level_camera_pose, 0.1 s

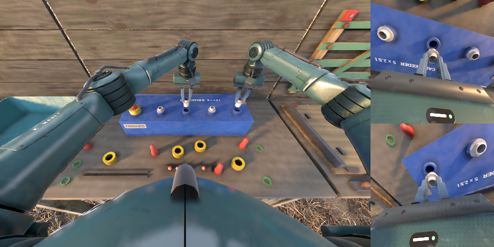R 266 361 487, 0 100 0, -98 0 20, 23. L 6 360 488, -1 100 1, -100 -1 -1, 22. Base. Head 0 48. Camera 558, 0 74 67, 100 0 0
R567590372500600500402500520023 L501590372499600501400499499022 B500500500 E500500

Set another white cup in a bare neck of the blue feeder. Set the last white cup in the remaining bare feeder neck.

R567591371500600500402499520018 L501591371499600501400499499018 E500499
